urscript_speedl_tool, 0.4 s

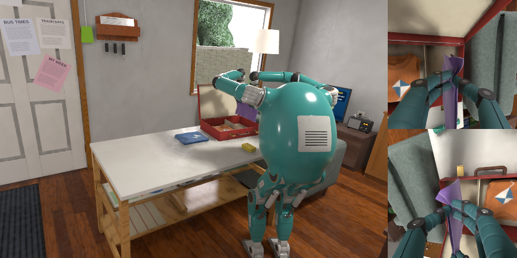R 477 450 1800, 17 97 20, -87 24 -43, 0, tips 0 -9 145, 12 6 146, -12 7 147. L 403 448 1942, 17 96 21, 87 -24 42, 0, tips 0 8 145, 12 -8 147, -12 -7 147. Base. Camera 684, 2 34 94, 100 -6 0

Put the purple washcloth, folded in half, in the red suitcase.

speedl(in_tool([-0.029, -0.029, 0.023, 0.03, 0.01, -0.02]), a=5) # right
rq_move(255) # right
set_thumb([0.000, 0.000, 0.000]) # right
set_index([0.000, 0.000, 0.000]) # right
set_middle([0.000, 0.000, 0.000]) # right
speedl(in_tool([0.026, 0.030, 0.022, -0.03, -0.01, -0.02]), a=5) # left
rq_move(255) # left
set_thumb([0.000, 0.000, 0.000]) # left
set_index([0.000, 0.000, 0.000]) # left
set_middle([0.000, 0.000, 0.000]) # left
set_base([0.000, 0.000, 0.000])
